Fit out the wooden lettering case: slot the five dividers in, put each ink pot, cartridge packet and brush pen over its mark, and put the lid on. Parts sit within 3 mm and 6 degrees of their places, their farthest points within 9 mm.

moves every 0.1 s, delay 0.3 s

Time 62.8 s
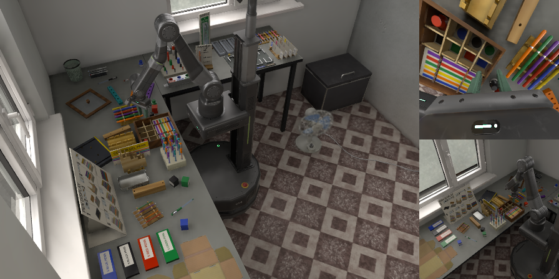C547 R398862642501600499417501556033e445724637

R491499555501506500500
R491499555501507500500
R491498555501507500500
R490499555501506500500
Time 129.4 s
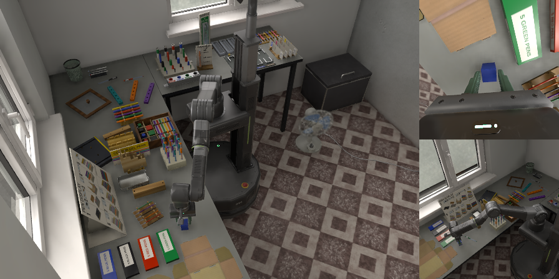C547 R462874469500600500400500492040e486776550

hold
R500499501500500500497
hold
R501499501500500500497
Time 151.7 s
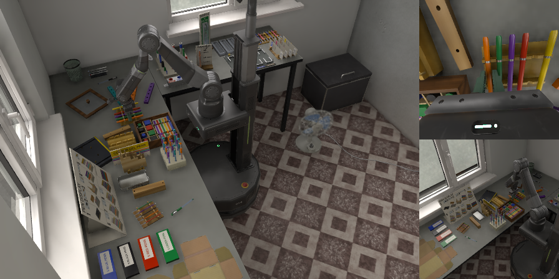C547 R375877646500600500463500593014e422739637

hold
R501500500500500501497
hold
hold
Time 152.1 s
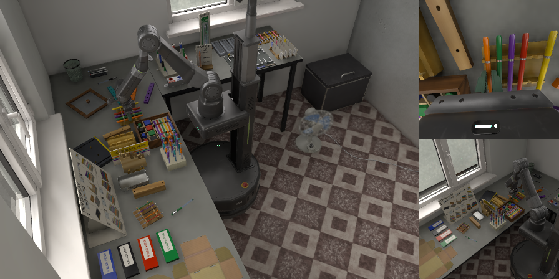C547 R375877646500600500463500593010e422739637

R501490500
R503480500500502500500
R511473497501508501500
R519473494503514501500
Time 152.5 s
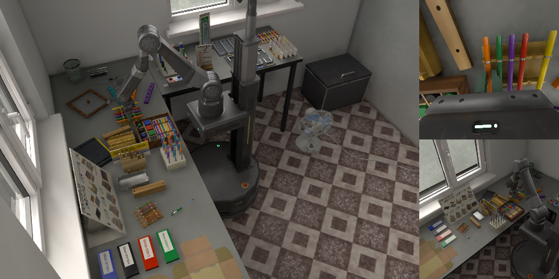C547 R375877646500600500463500593010e424738637

R524478492505517501500
R525486491505518501500
R524491492505518501500
R525493492505519500500
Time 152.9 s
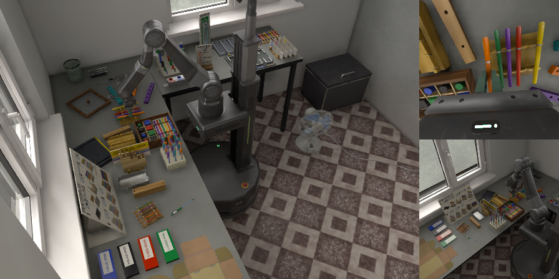C547 R381866645499600503477496597010e434730636

R525495492505519499500
R525497492505519499500
R525497492505519499500
R525497492505519499500
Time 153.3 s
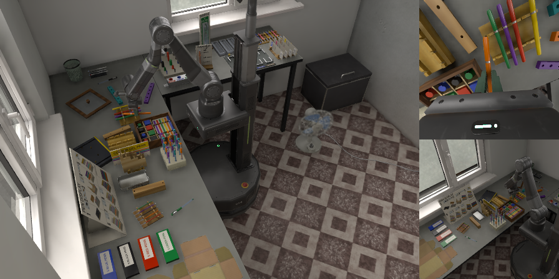C547 R391862641500599511505489599010e441726632

R525497492504518499500
R525498492504518498500
R525498493504519498500
R525498493505519498500
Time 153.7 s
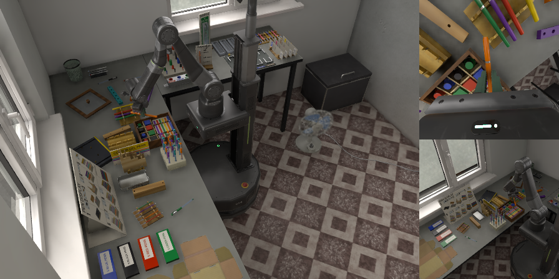C547 R401861637506598518531481593010e446725629

R525498492504519497500
R525498492504518497500
R524498492503518496500
R525499492503519496500
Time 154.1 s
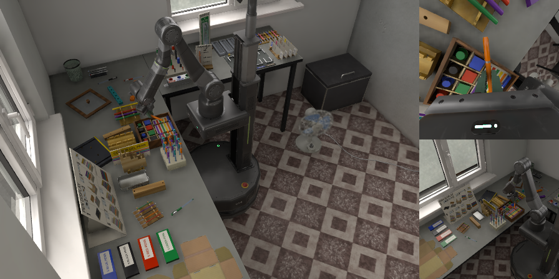C547 R412861634514597522555474579010e449724626

R525500492503519496500
R525501493503518496500
R524503493502518496500
R522505493502517496500
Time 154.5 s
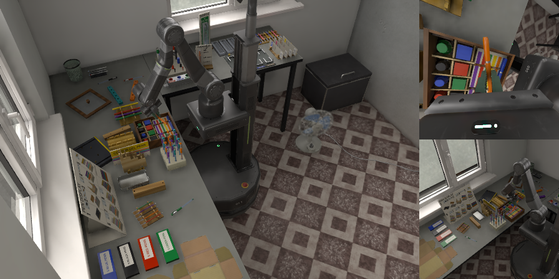C547 R422860630525594521573467560010e451723624

R517509494502513497500
R512513496501509498500
R506511499
R502507500500501499500
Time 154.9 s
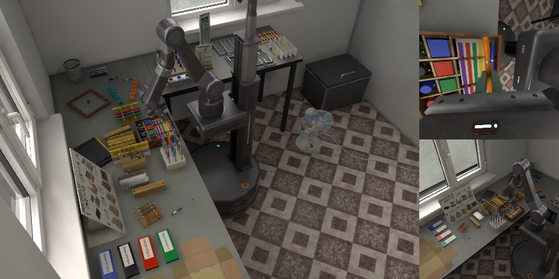C547 R432862627535592517584461538010e450725621

hold
hold
hold
R500507501
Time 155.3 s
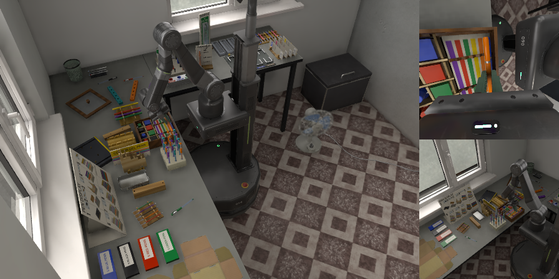C547 R434866626538591516585459533010e446727619

R499514501
R500514500
R501510500499500500505
R502505501
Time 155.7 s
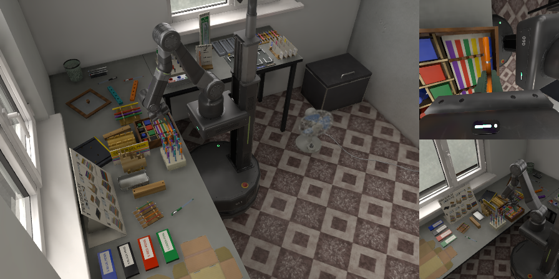C547 R434868627538591516585459533010e443729618

R501501501500500501500
hold
hold
hold
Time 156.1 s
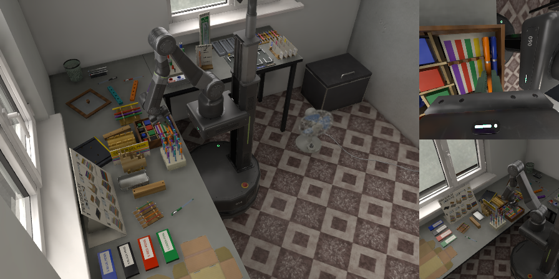C547 R434872627538591515585459534010e441731617

hold
hold
hold
hold
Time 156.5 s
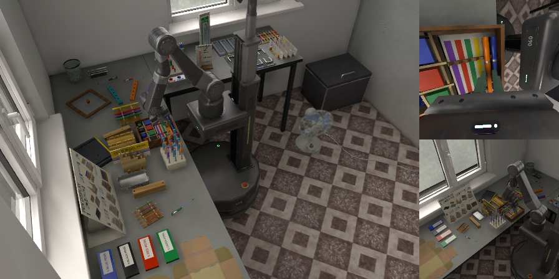C547 R434872627538591515585459533015e441731617

R500491500
R498482502500499500500
R489479509499493502500
R479482516498486503500
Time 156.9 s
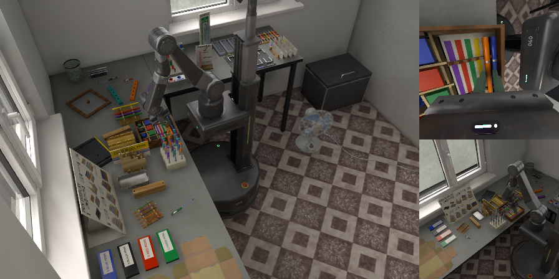C547 R434872627538591515585459533015e443730617

R474488519498482504500
R472494520498481504500
R471497519497481504500
R471498520497482504500
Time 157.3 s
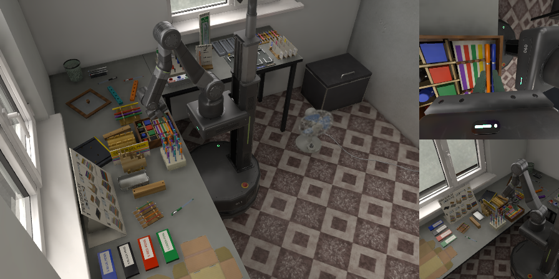C547 R427864631533593518581463546015e447725624

R472499520497482504500
R472499520496481504500
R472499520496481504500
R472499520496482503500
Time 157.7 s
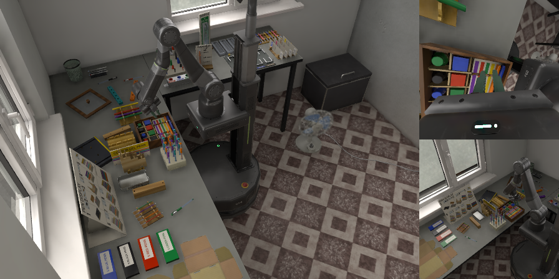C547 R415863640522595522567469568015e445725628

R472500520496482503500
R472500520496482503500
R472500519496481502500
R472499519496481502500
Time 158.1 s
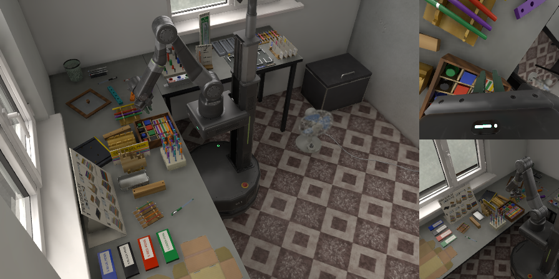C547 R403862648511597520547477585015e442726634

R472499520495481502500
R472499520495482501500
R472500520495482500500
R472500519495481500500
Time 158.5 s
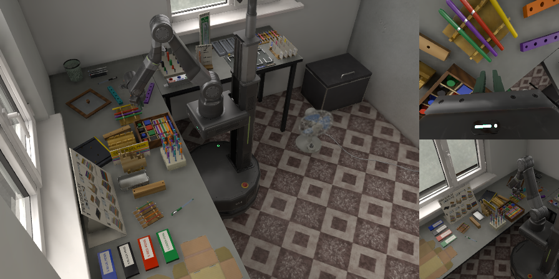C547 R390862657503599515522484596015e437728641

R472501519495481501500
R473502519496481500500
R473504519496482499500
R474507518496483499500
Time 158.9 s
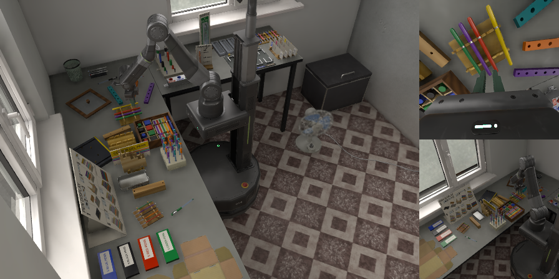C547 R378863665500600508495492600015e431731647

R481511514497487500500
R489514508498492500500
R496511503499496500500
R499507501
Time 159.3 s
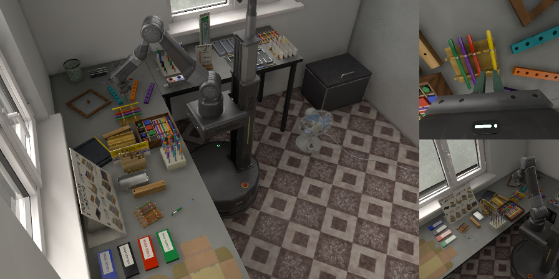C547 R366866673500600501469499595015e423738653

hold
hold
hold
hold
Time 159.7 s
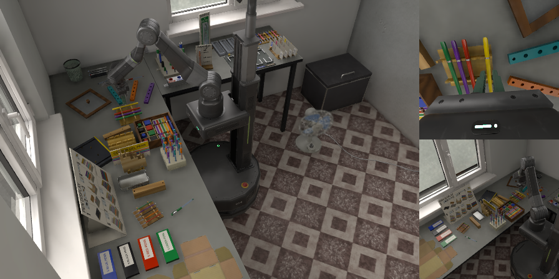C547 R364870675500600500464500593015e420741654

R501499499
hold
R502499499
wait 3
R501504499
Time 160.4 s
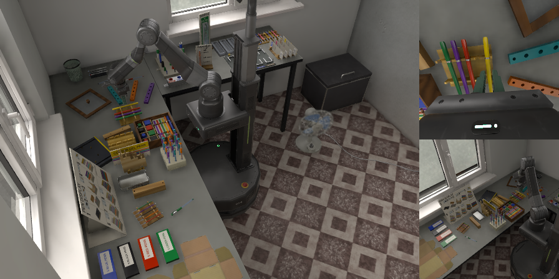C547 R364870675500600500464500593015e420740654

R501509499500499500500
R501513499
R501512499
R501510500
R502506500
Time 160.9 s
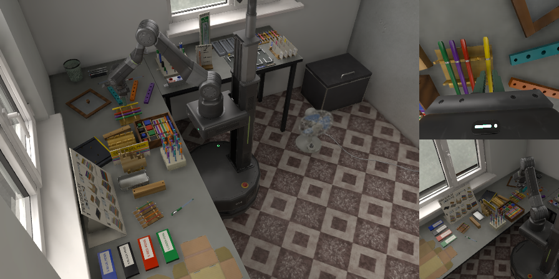C547 R364874675500600500464500593015e418742654

hold
R501500499
R500499499500500500495
hold
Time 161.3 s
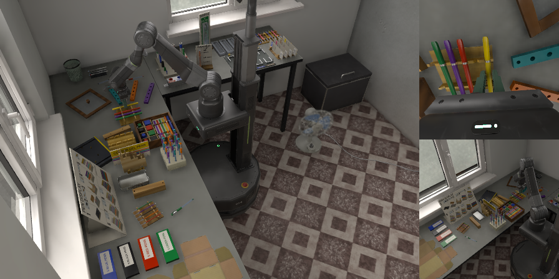C547 R364877675500600500464500593015e417744655

R501499500
hold
hold
hold
R501500500500500501497
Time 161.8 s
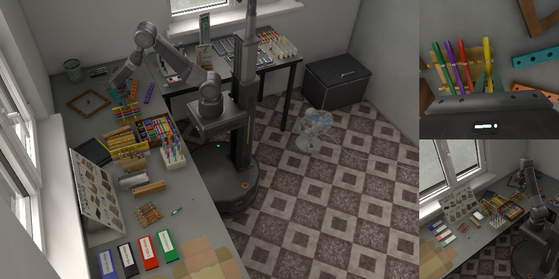C547 R364877675500600500464500593015e416744655

hold
hold
R501500500500500500497
hold
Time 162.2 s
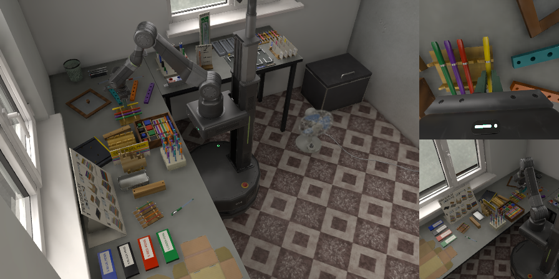C547 R364877675500600500464500593010e417744655

hold
R501490499
R503480498501501500500
R512472492502507501500
R521471485503513501500
R526477481505517501500
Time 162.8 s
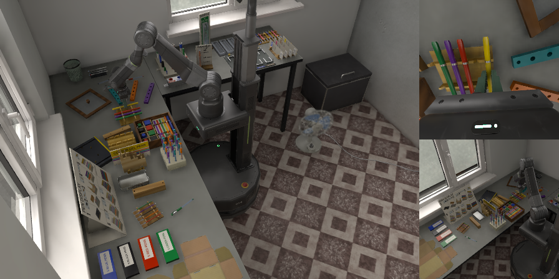C547 R364874675500600500464500593010e419742654

R528486479505518501500
R528491479505519501500
R529493480505519501500
R529496480505519500500
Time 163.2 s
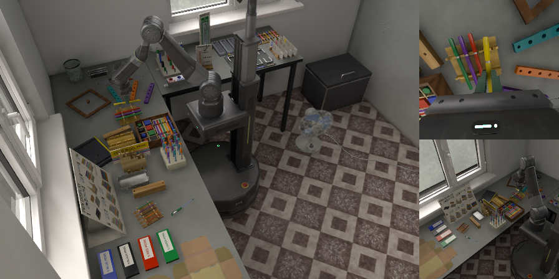C547 R373864668499600506483494598010e430732648

R528497479505519499500
R528498479505519499500
R528498479504519499500
R529498480504519498500
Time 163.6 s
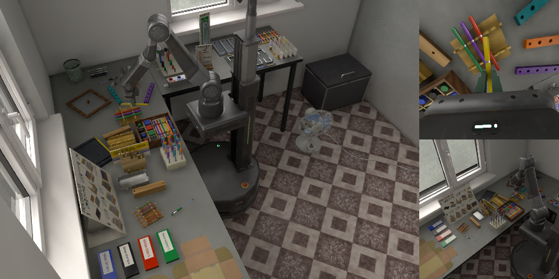C547 R385862659501599513511487598010e437728641

R529497480504519498500
R528497480504519498500
R528498480504518497500
R528498479504518497500
